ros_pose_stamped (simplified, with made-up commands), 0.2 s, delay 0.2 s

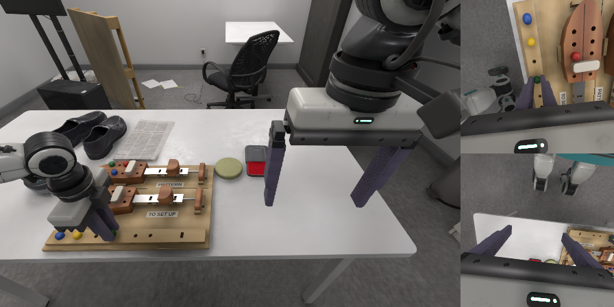R 351 -126 276, 0 0 -100, 0 100 0, 128. L 407 304 51, 1 0 -100, 100 2 1, 17. Base. Camera 154 1 534, 75 1 -66, 1 -100 0
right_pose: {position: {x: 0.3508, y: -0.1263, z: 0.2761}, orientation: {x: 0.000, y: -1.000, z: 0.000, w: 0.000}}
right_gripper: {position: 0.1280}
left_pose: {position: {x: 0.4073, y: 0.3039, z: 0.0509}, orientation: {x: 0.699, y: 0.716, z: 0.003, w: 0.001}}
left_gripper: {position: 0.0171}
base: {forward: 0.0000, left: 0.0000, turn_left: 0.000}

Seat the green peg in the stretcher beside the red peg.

right_pose: {position: {x: 0.3506, y: -0.1264, z: 0.2762}, orientation: {x: 0.000, y: -1.000, z: 0.000, w: 0.000}}
left_pose: {position: {x: 0.4328, y: 0.3326, z: 0.0970}, orientation: {x: 0.698, y: 0.716, z: 0.001, w: -0.001}}
left_gripper: {position: 0.0001}
base: {forward: -0.0001, left: 0.0000, turn_left: 0.000}
